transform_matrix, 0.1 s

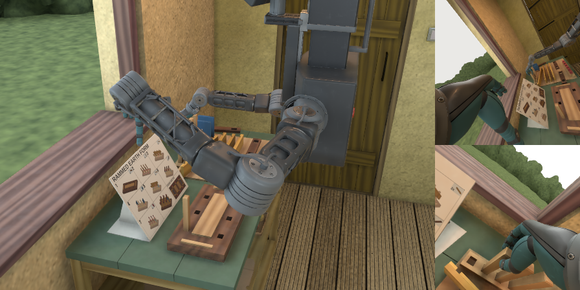R 645 -419 177, 0 0 -100, 100 2 0, 19, tips 15 29 125, 24 64 125, 6 62 125, -10 40 66. L 470 328 578, 13 -23 -96, -48 84 -26, 96, tips 15 12 123, 21 -106 124, 4 -106 125, -13 -107 122. Base. Camera -53 1332 1104, 25 -85 -46, -96 -28 0
right matrix: -0.019 1.000 0.000 0.645 1.000 0.019 0.002 -0.419 0.002 0.001 -1.000 0.177; gripper: 0.019; thumb: 0.015 0.029 0.125; index: 0.024 0.064 0.125; middle: 0.006 0.062 0.125; ring: -0.010 0.040 0.066
left matrix: -0.867 -0.480 0.132 0.470 -0.498 0.837 -0.226 0.328 -0.002 -0.262 -0.965 0.578; gripper: 0.096; thumb: 0.015 0.012 0.123; index: 0.021 -0.106 0.124; middle: 0.004 -0.106 0.125; ring: -0.013 -0.107 0.122
base: 0.000 0.000 0.000

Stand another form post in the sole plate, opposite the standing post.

right matrix: -0.019 1.000 0.000 0.645 1.000 0.019 0.002 -0.420 0.002 0.000 -1.000 0.177; gripper: 0.012; thumb: 0.015 0.031 0.125; index: 0.024 0.060 0.125; middle: 0.006 0.059 0.125
